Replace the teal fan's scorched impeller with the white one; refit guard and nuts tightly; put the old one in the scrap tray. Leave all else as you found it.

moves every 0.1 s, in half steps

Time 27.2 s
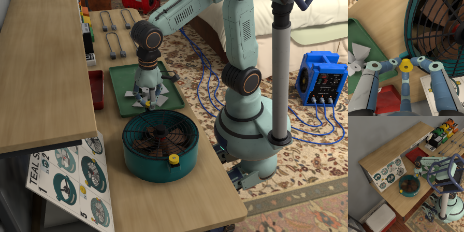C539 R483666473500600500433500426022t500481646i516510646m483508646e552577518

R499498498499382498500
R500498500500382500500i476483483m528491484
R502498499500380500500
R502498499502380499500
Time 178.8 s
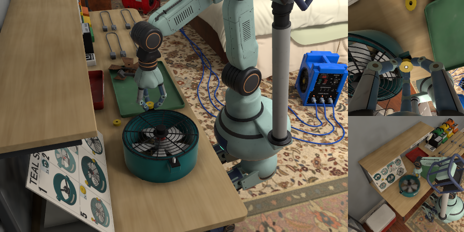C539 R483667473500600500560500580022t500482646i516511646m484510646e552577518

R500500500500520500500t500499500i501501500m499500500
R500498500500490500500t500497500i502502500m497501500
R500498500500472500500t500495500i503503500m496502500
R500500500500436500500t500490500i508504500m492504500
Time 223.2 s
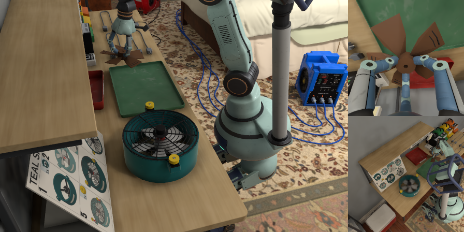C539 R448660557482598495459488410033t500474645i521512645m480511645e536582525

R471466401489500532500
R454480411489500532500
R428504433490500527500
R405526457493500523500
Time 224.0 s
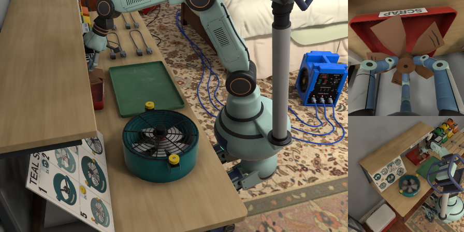C539 R412664533453587486466467412033t500474645i521512645m480511645e526587523

R426562481501500495500
R455584487506500478500i472483482m527487484
R471578490512500465500
R475560494514500457500
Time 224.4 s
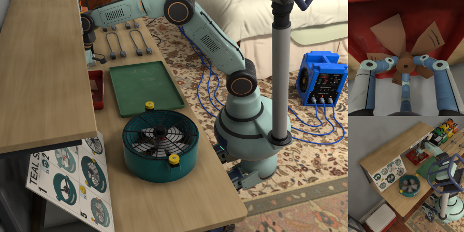C539 R403680530471595491461479410033t500474645i522512645m480511645e508599524

R479548496515502454500
R483542499514502457500t500517493i478487488m521490489
R492524498510500473500t500506498i492495497m508496497
R499508498504500491500t500499500i501500500m499500500
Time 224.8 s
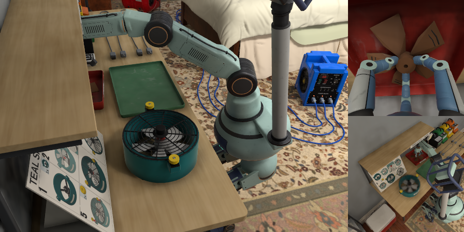C539 R401687529496600499458497409035t500473645i523512645m479512645e491620524

Rt500497500i502501500m497501500
Rt500495500i504502500m496502500
Rt500491500i507505500m491506500
Rt500493501i507505501m491506501
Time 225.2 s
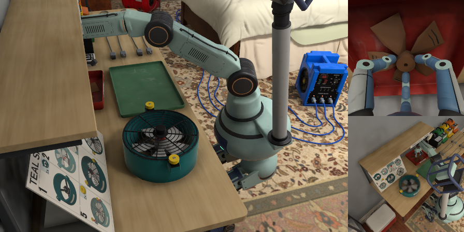C539 R401687529495600499458497409049t500466646i528516646m473515645e491620524

Rt500496501m494504501
Rm497502501
hold
hold
R504492502495500515500
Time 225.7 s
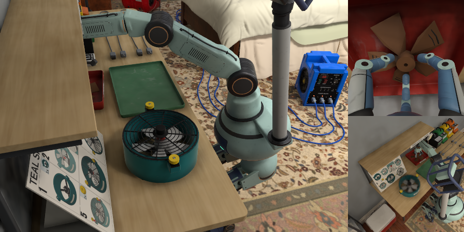C539 R401687529494600498458496409056t500464646i531518646m469518646e491620524

R512482505492500526500
R534470510492500526500
R553470515493500520500
R571470521497500511500
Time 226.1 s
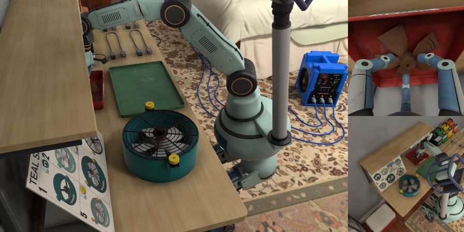C539 R409681532477597493459484410056t500464646i531518646m469518646e505602525

R581470524
R585470526
R584468524
R581464524501500495500
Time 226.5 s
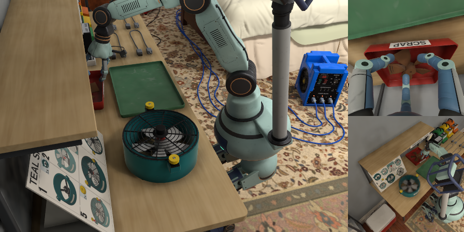C539 R427674537476597493459484410056t500464646i531518646m469518646e522589524

R579458523501500490500
R577456524502500487500
R572458523505500488500
R562462519503500489500
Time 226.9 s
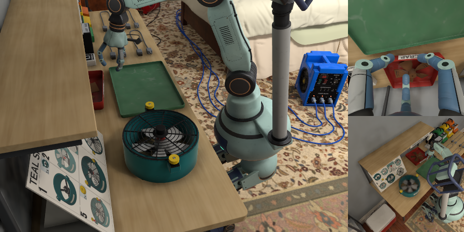C539 R443665542482598495458488410056t500464646i531518646m469518646e534583522

R546472515502500492500
R526484508
hold
R500498500501500497500
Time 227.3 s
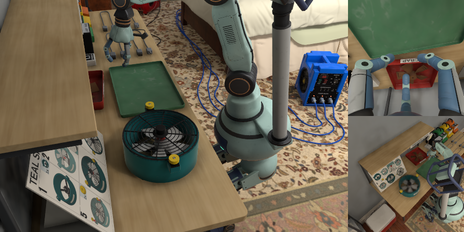C539 R448662544485599496458490410056t500464646i531518646m469518646e539581521

R498500501
hold
hold
hold
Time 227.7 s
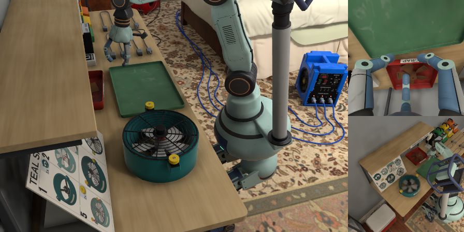C539 R448662544486599496458490410056t500464646i531518646m469518646e538581521

hold
hold
hold
hold
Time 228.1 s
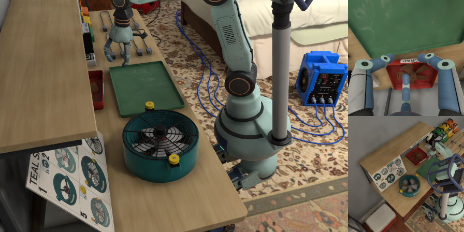C539 R448662544486599496458490410056t500464646i531518646m469518646e538581521

done
